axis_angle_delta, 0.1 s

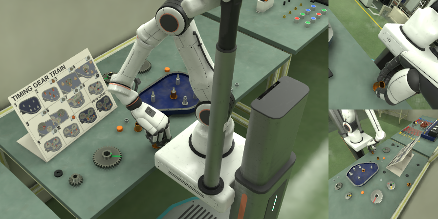R 295 56 40, 0 0 -100, -94 -34 0, 15, tips 22 47 176, 34 84 178, 9 84 177, -14 57 88, -30 56 79. Base. Camera -569 937 1322, 51 -54 -67, -73 -68 0

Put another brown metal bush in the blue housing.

position: 0.2 -0.9 2.7; rotation: -0.01 0.01 1.00 2.8; gripper: 0.0; thumb: 0.2 1.8 -0.6; index: -0.2 -0.9 -0.3; middle: 0.0 -0.8 -0.4; ring: 0.0 0.1 -0.4; little: 0.1 0.1 -0.3
base: 0.0 0.0 0.0
